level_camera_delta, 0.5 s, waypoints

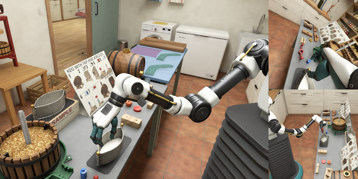R -68 509 536, 1 100 -3, -70 -1 -71, 40, tips 15 19 125, 24 75 126, 6 74 125, -10 40 66, -21 39 59. Base. Camera 683, 4 48 88, 100 -8 0

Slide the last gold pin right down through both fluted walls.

done
